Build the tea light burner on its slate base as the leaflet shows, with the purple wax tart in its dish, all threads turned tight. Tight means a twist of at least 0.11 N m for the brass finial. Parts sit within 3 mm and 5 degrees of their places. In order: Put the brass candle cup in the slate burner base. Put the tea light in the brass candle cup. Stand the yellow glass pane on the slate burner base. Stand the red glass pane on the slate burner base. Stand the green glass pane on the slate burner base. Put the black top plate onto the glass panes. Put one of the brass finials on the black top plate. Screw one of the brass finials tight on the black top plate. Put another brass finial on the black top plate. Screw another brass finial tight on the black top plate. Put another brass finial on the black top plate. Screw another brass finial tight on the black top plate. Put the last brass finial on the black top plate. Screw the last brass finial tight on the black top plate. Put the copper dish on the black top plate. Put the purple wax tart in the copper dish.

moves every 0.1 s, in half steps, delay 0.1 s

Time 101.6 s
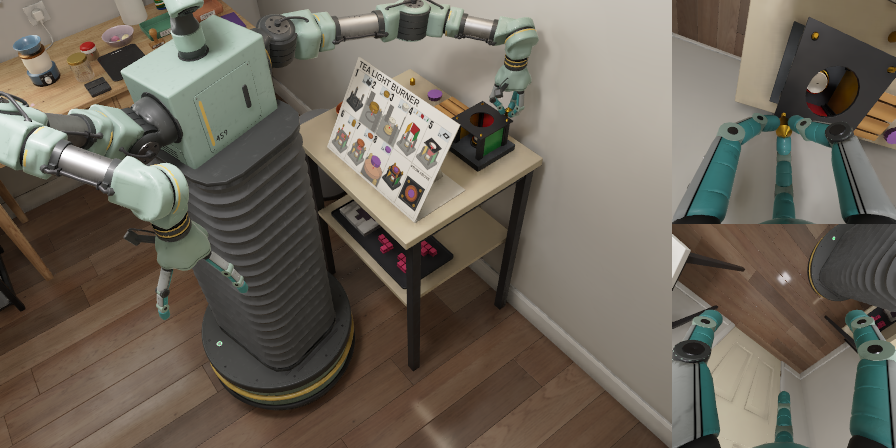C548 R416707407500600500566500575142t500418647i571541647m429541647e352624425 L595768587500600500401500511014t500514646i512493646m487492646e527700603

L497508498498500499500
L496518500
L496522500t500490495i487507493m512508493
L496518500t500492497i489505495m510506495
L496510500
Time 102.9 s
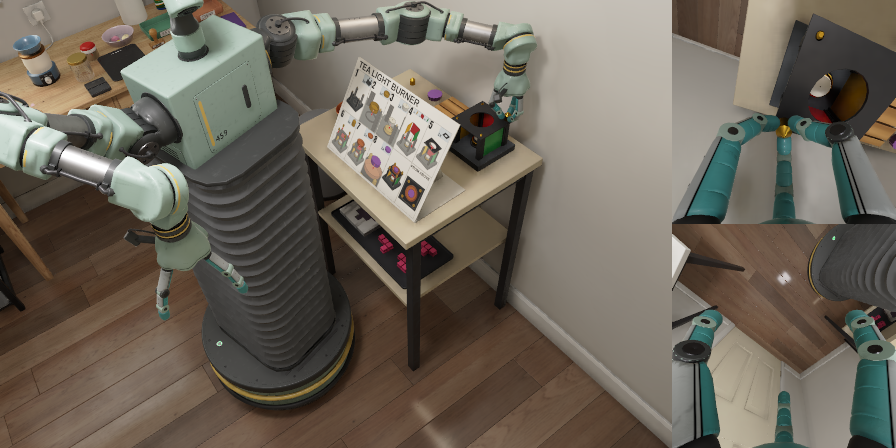C548 R416707407500600500566500575142t500418647i571541647m429541647e352624425 L595772586500600500401500511013t500514646i512493646m486492646e527702602

L497500501501566498500
L497500501501606498500
L497500501500630500500
L497500501500640500500
L497500501500642500500
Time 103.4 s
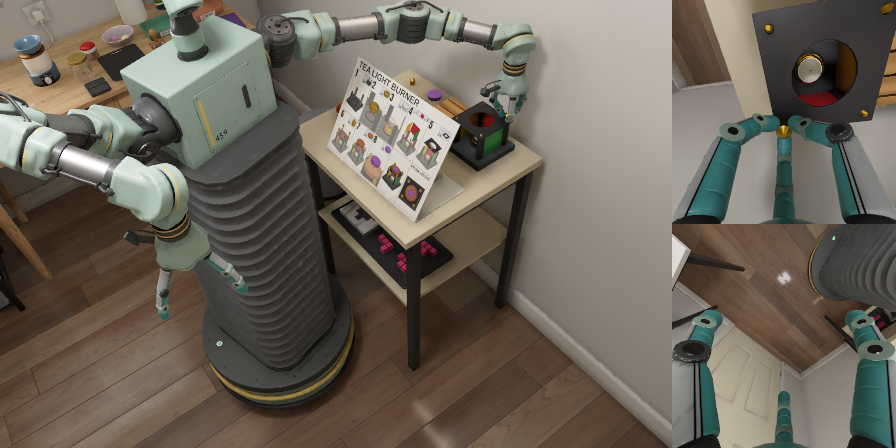C548 R416707407500600500566500575142t500418647i571541647m429541647e352624425 L595772586500600500423500563013t500514646i512493646m486493646e527701603

L497500501501644498500
L497500501501644498500
L497500501501644498500
L498500499500642500500
L498500499500642500500
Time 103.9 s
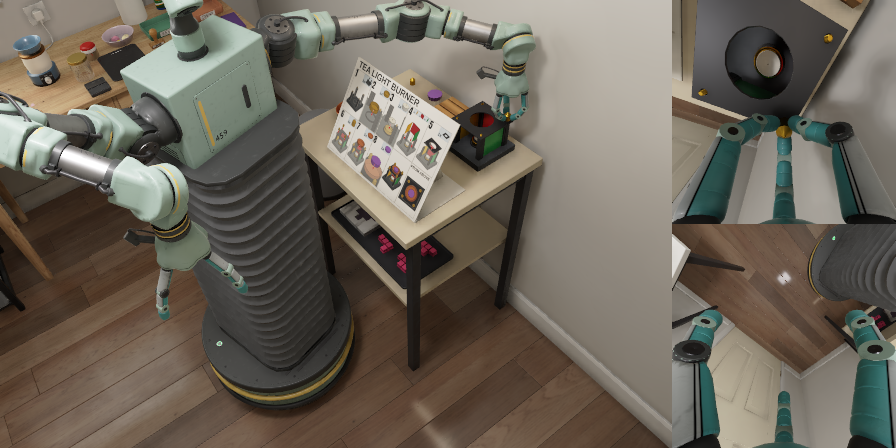C548 R416707407500600500566500575142t500418647i571541647m429541647e352624425 L595772587501600500503500600013t500514646i512493646m486493646e527700603

L497500498500642500500
L497500498501618498500
L497500498501576498500
hold
hold
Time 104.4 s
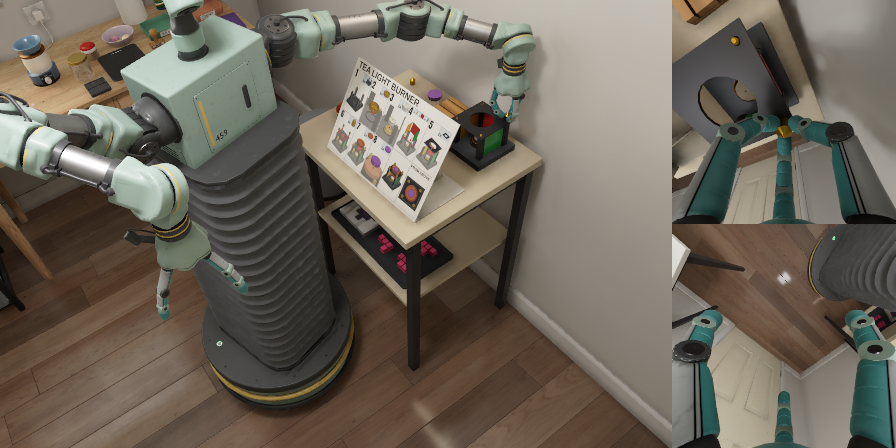C548 R416707407500600500566500575142t500418647i571541647m429541647e352624425 L595772587501600500581499559013t500514646i512493646m486493646e527699603

hold
hold
L497500498499500502500t500491496i489506494m512506494
L497500498499498502500t500497499i496502498m504502498
Lt500501500i501500500m499500500
L497500498500490500500t500502500i501499500m498499500
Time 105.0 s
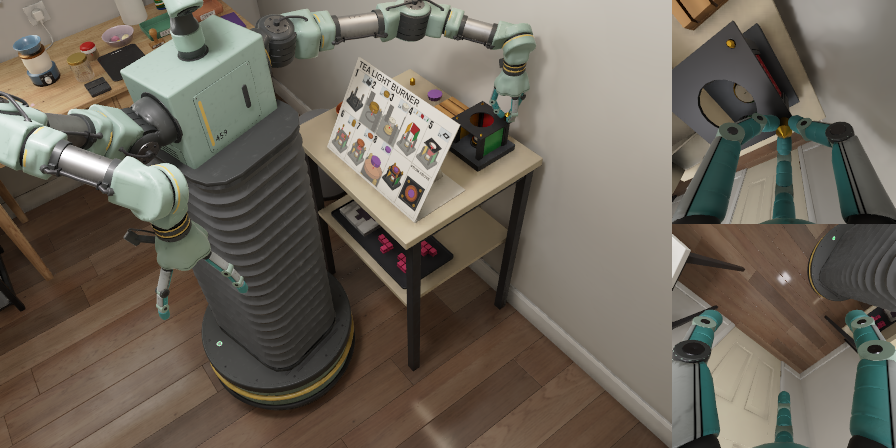C548 R416707407500600500566500575142t500418647i571541647m429541647e352624425 L595772587501600500582499557014t500514646i512493646m486492646e527699603

L497500498500452500500t500503500i502498500m497499500
L496498500500410500500
L496496500500378500500m499499500
L496494500500366500500t500501500i501499500
L496496500500362500500t500502500i502499500m500499500
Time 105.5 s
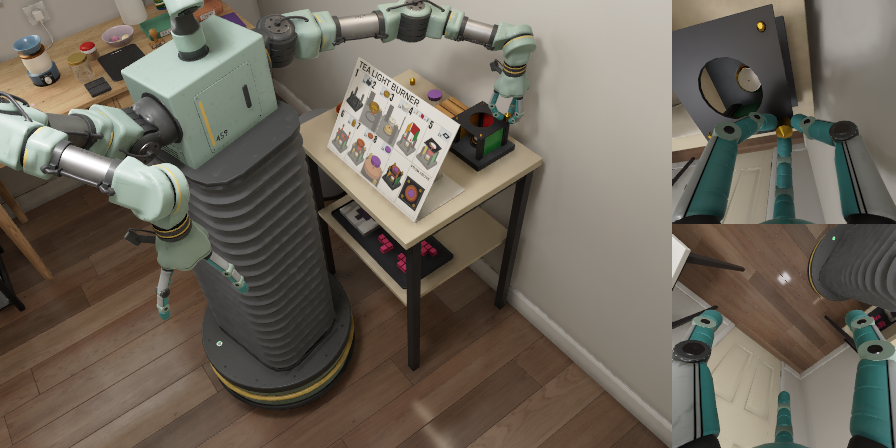C548 R416707407500600500566500575142t500418647i571541647m429541647e352624425 L595773586500600500553500585021t500518646i515491646m483491646e527700603

L496496500498362499500m499499500
L496498500500360500500
L497496501497360501500i501500500
L496496500497360501500m499500501
L497496501500360500500
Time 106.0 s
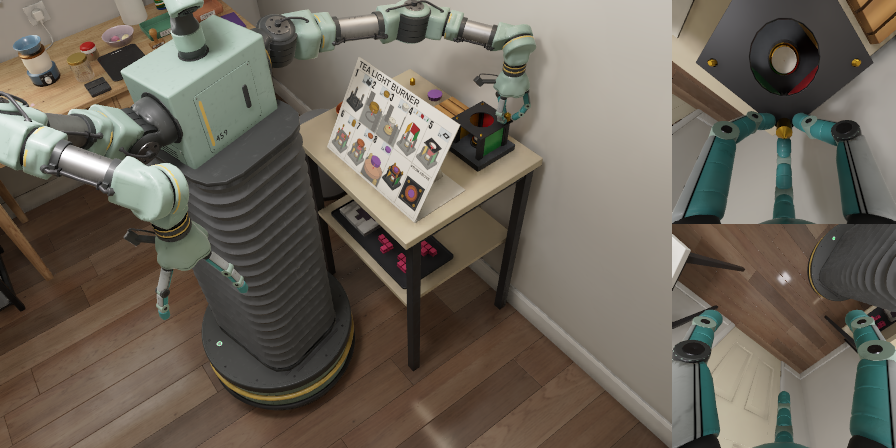C548 R416707407500600500566500575142t500418647i571541647m429541647e352624425 L595773586501600500458500591024t500520646i517490646m482490646e527701603

L496496500500360500500
L496496500500368500500e505500491
L496496500500406500500
L497496501500448500500
hold
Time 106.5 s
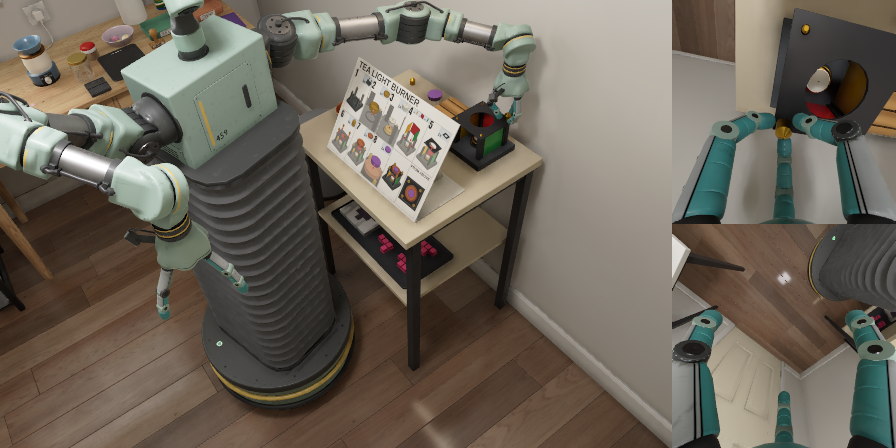C548 R416707407500600500566500575142t500418647i571541647m429541647e352624425 L595773586500600500402500519025t500520646i517490646m482490647e527702603

hold
hold
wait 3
L494496499
hold
hold
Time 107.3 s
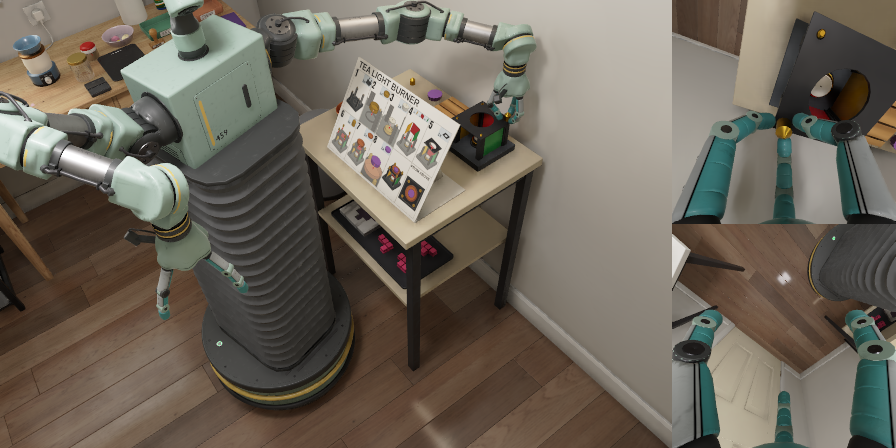C548 R416707407500600500566500575142t500418647i571541647m429541647e352624425 L595773586500600500401500511025t500520646i517490646m482490647e527701603

hold
Lt500497501i497502501m505502500
Lt500496501
Lt500496500i496502500m505503499
Lt500494500i495503500m501501500
Lt500494500i497502500
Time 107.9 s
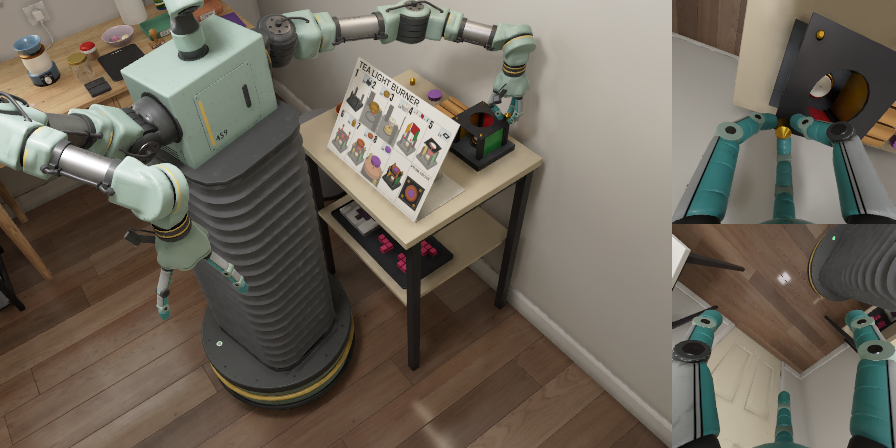C548 R416707407500600500566500575142t500418647i571541647m429541647e352624425 L595773586500600500401500511018t500516647i515491647m485491647e527701603

Lt500499500i498501499m502501499
Lt500495496i492505495m510505495
Lt500490494i486508491m516509491
L498496499500508500500t500487493i482510489m518510489
L497494498500544500500m517510490
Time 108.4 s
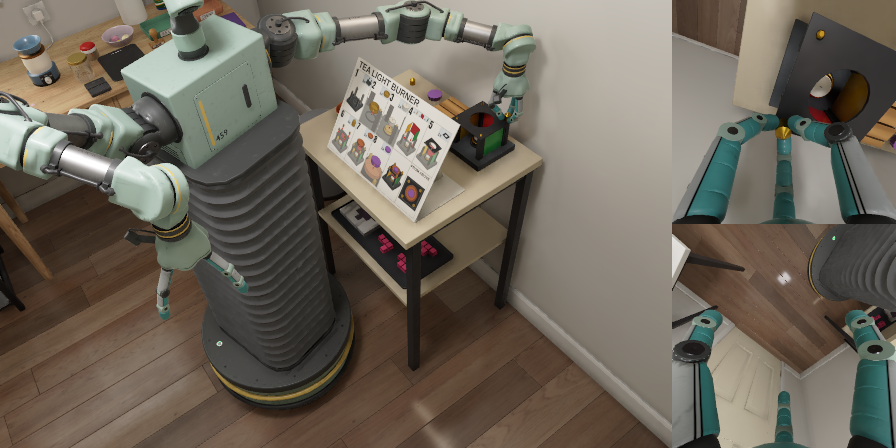C548 R416707407500600500566500575142t500418647i571541647m429541647e352624425 L595773586500600500401500511014t500514646i513493647m486492646e527701603

L496494500500588500500t500490495i486508492m515508492
L496494500500622500500t500492496i488506494m512506494
L496494500500636500500m513505494
L497494498501640498500t500490495i487507493m515506493
L497494498499640497500t500489494i485509491m516507491
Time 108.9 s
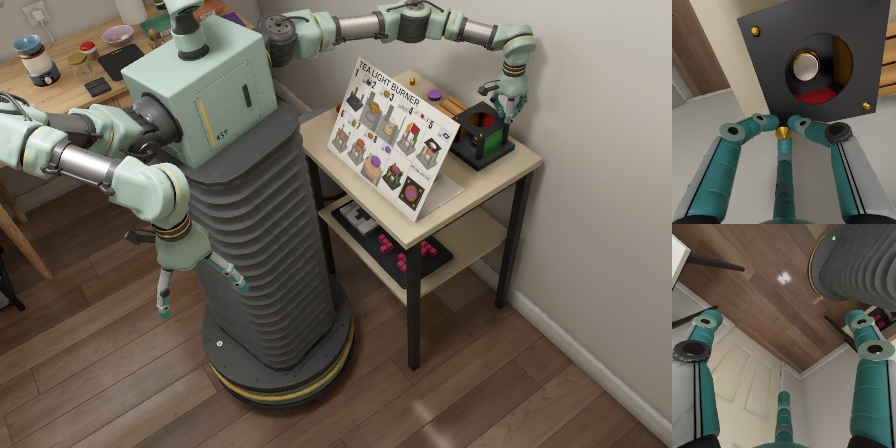C548 R416707407500600500566500575142t500418647i571541647m429541647e352624425 L595773587500600500430500572014t500514646i513492647m486493647e527701603

L497494498500640500500t500488493i484509490m518508490
L497494498500640500500
L497494498500642500500t500488494
L495494497501642498500i484509491
L495494497501642498500
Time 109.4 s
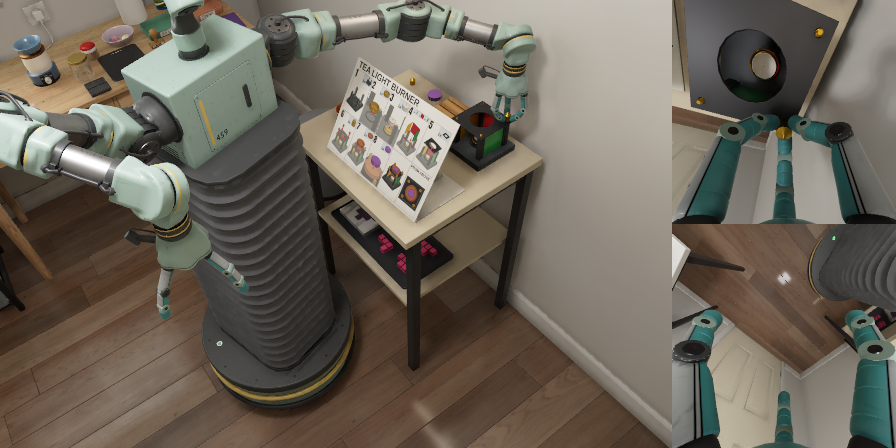C548 R416707407500600500566500575142t500418647i571541647m429541647e352624425 L595773587500600500524500597014t500514646i513493646m486493646e527700603

L495494497501634498500
L495494497500596500500
L495494497500552500500
L495494497500520500500
hold
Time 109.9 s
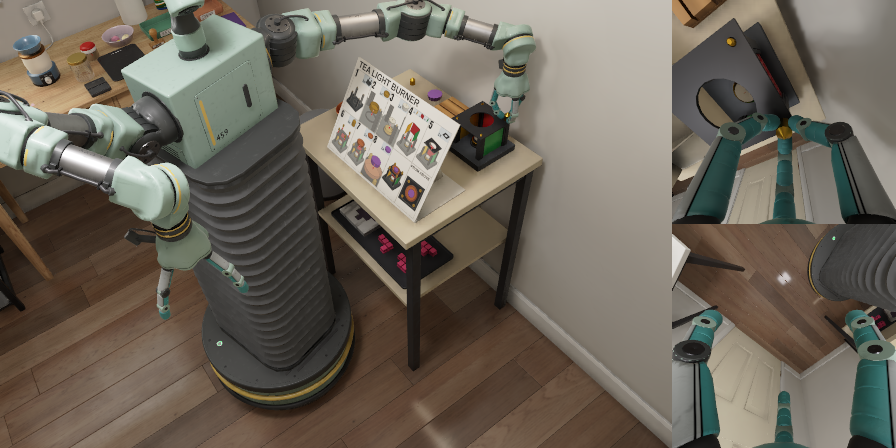C548 R416707407500600500566500575142t500418647i571541647m429541647e352624425 L595773587501600500582500558014t500514646i513493646m486494646e527699603

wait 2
L495494497500498500500t500493497i492504496m509503496
L495494497500496500500t500501500i499500500m501500500
L495494497500494500500t500501500i501499500m499499500
L494494499500488500500t500502500i502499500m498499500
L496496500500452500500t500503499i503498499m497498499
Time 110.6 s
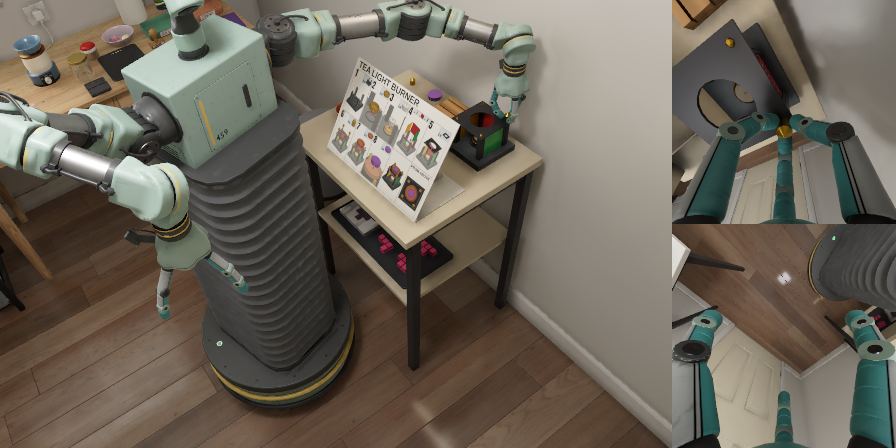C548 R416707407500600500566500575142t500418647i571541647m429541647e352624425 L595773586501600500582500557017t500517647i514493647m485493647e527699603

L496496500500410500500
L497498501500378500500
L497498501500366500500t500501500i502499500
L495498501498362499500m499499501
L496496500498360499500i501499501
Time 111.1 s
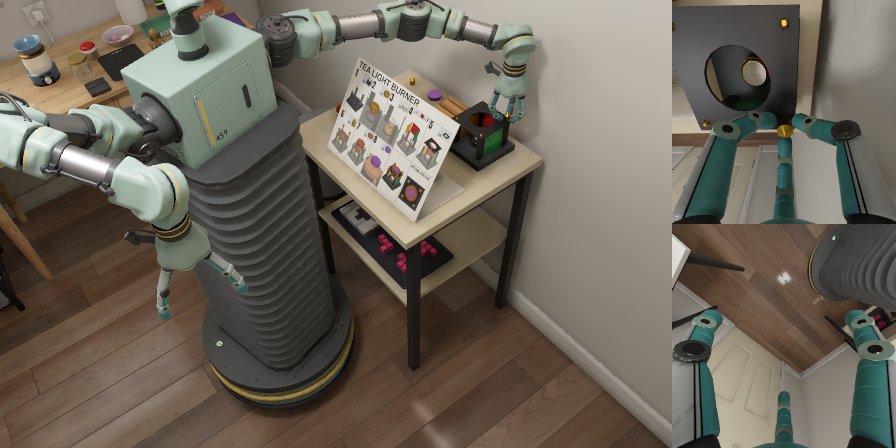C548 R416707407500600500566500575142t500418647i571541647m429541647e352624425 L595773586500600500536500593024t500520646i517491646m482491646e527700603

L495496501498360499500i500499500m500499500
L496496500499360502500
L497496501499360502500m500499500
L498496499499360502500
L496496500500360500500
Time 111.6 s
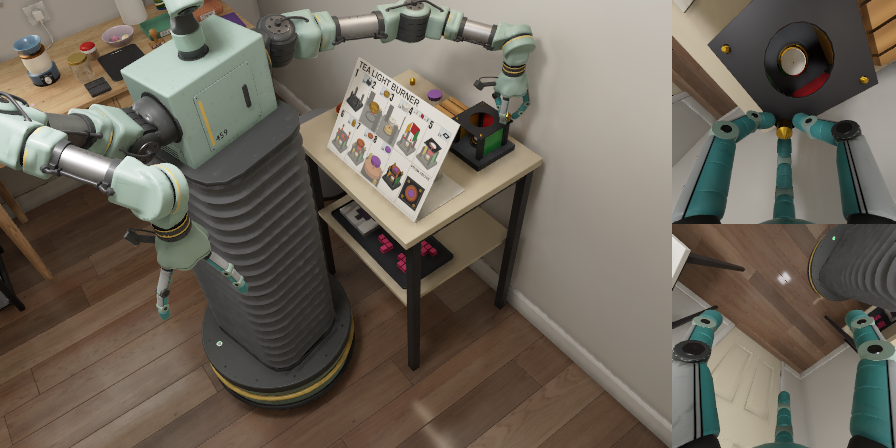C548 R416707407500600500566500575142t500418647i571541647m429541647e352624425 L595773586501600500449501586025t500520646i518490646m482490646e527701603

L496496500500368500500
L496496500500406500500
L497496501500448500500
hold
hold
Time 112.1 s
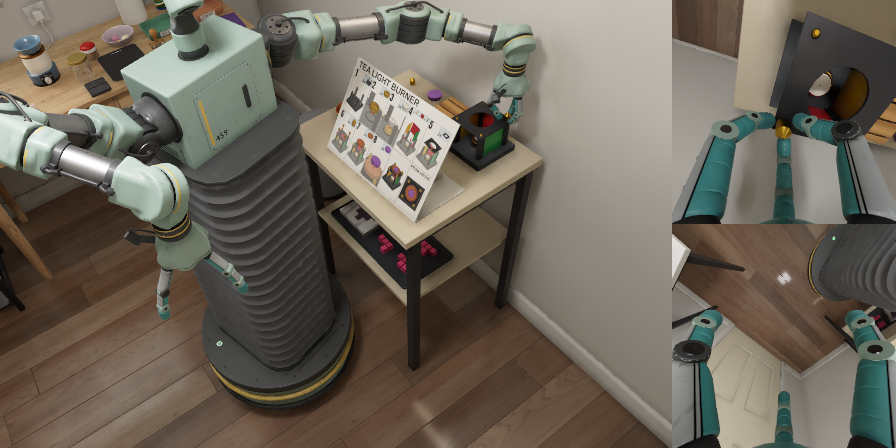C548 R416707407500600500566500575142t500418647i571541647m429541647e352624425 L595773586500600500401500513025t500520646i518490646m482490647e527702603

hold
hold
Lt500496500i496502500m504502500
hold
Lt500496500m504503500
Lt500496500i496502500m505503500
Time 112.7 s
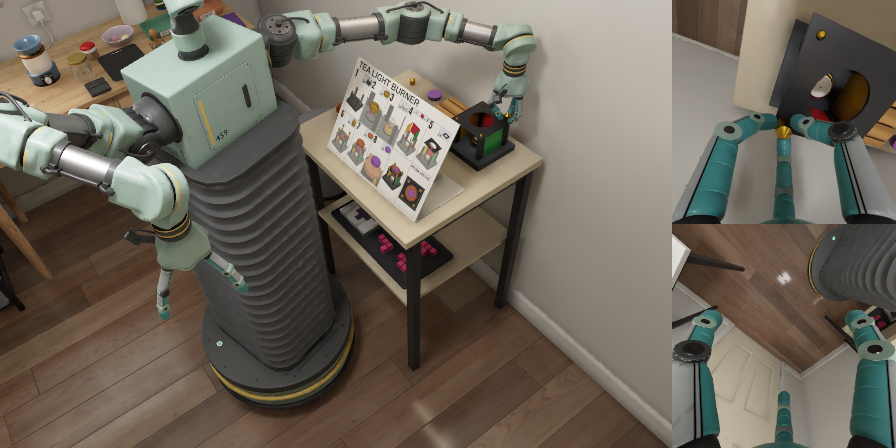C548 R416707407500600500566500575142t500418647i571541647m429541647e352624425 L595773586500600500401500511019t500517646i515492646m485491647e527702602

Lt500496500i496502500m500500499
Lt500499499i498501499m504502498
Lt500495497i492504495m510506495
Lt500492496i489506493m514508493
L496496500498524499500m512507493
L496494500500568500500m512507494
L496494500501608498500
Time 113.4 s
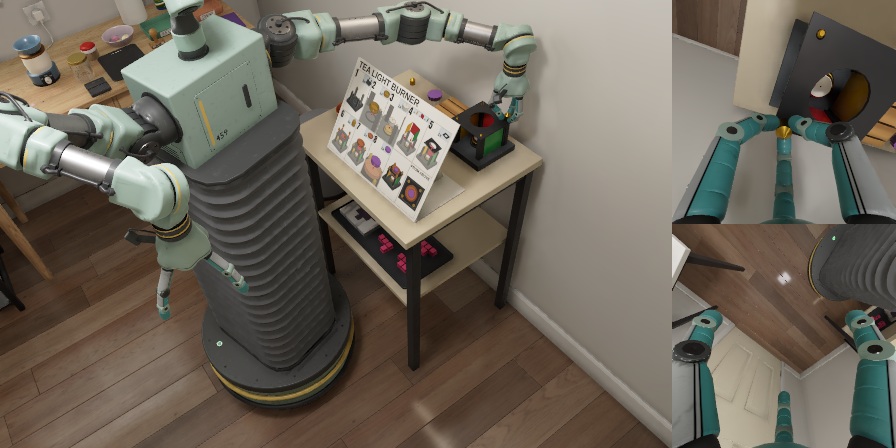C548 R416707407500600500566500575142t500418647i571541647m429541647e352624425 L595773586500600500401500513014t500514646i513493646m486492646e527702603

L496494500501630498500
L496496500501638498500t500491496i489507494m514507493
L496496500500640500500t500490495i487508493m516508491
L496496500500640500500t500489494i486509491m517509490
L497494498500640500500
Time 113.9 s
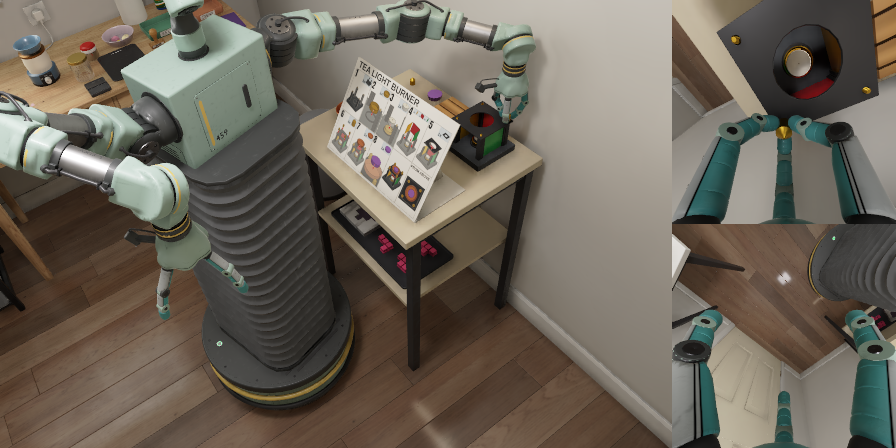C548 R416707407500600500566500575142t500418647i571541647m429541647e352624425 L595773586501600500438500578014t500514646i513493646m486493647e527701603

L497494498500642500500
L497494498501642498500i487508492m517508490
L497494498501642498500
L496494500501642498500
L494494499500616500500
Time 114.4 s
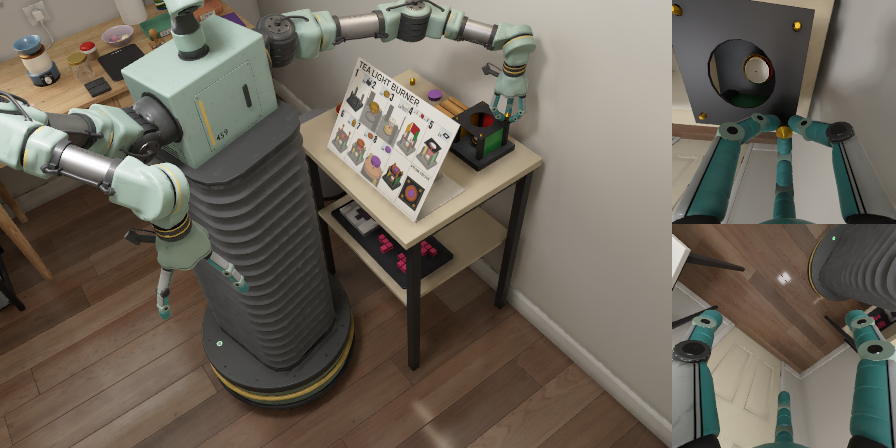C548 R416707407500600500566500575142t500418647i571541647m429541647e352624425 L595773587501600500543500590014t500515646i513493646m486493646e527700603

L495494497500574500500
hold
hold
hold
hold
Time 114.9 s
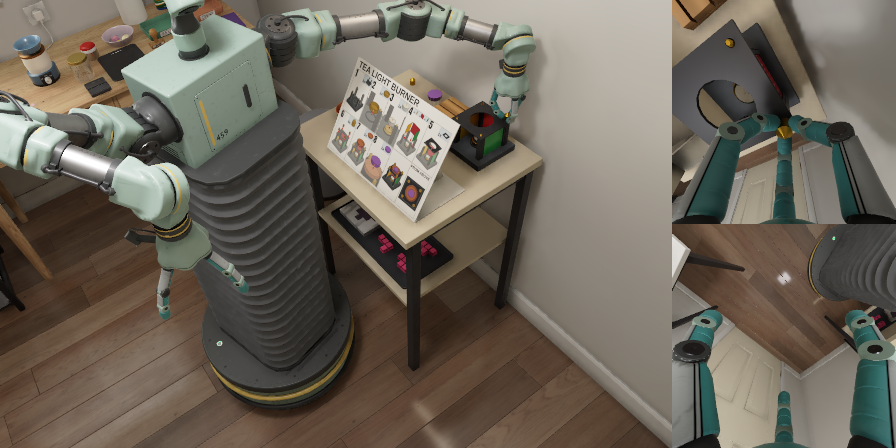C548 R416707407500600500566500575142t500418647i571541647m429541647e352624425 L595773587500600500582500557014t500515646i513493646m487493646e527699603

L495494497500498500500t500491496i489506495m512506494
L494494499500496500500t500497498i496502498m504502498
Lt500501500i501500500m499500500
L496496500500488500500t500502500i502499500m498499500
L497496498500452500500t500502500i502498500m498498500
L496496500500410500500m498498500
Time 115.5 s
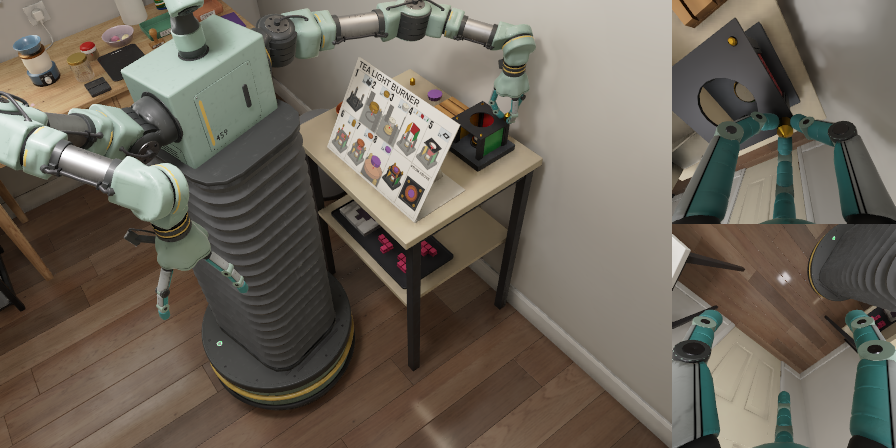C548 R416707407500600500566500575142t500418647i571541647m429541647e352624425 L595773586500600500580500560018t500518646i515493646m485493646e527699603

L496496500500378500500
L496496502498366499500
L497496501498362499500t500500499
L497496501500360500500
L496496500499360502500t500501500i501499500m499499500
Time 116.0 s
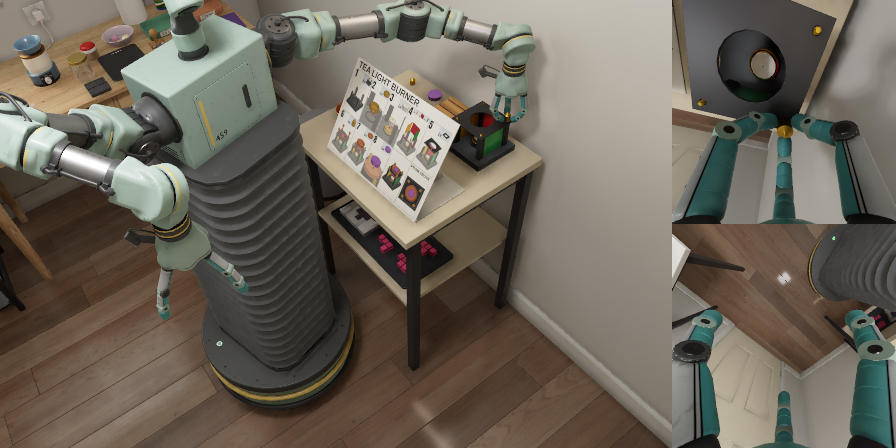C548 R416707407500600500566500575142t500418647i571541647m429541647e352624425 L595773586501600500507500600021t500519646i516492646m483491647e527700603

L496496500499360502500i502499500
L496496500500360500500t500502501i502499500
L496498500500360500500i501499500
L497498501500360500500
L497496501498368499500
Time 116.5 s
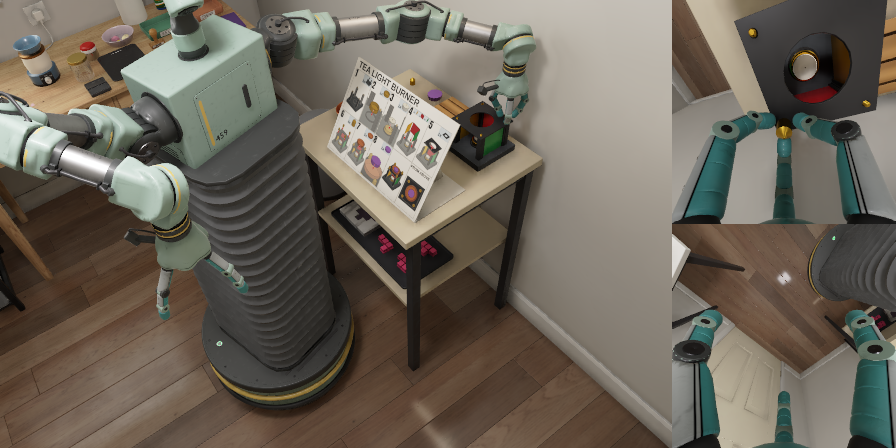C548 R416707407500600500566500575142t500418647i571541647m429541647e352624425 L595773586500600500419500559025t500520646i517490646m482490647e527701603

L497496501498406499500
L496496500500448500500
hold
hold
hold
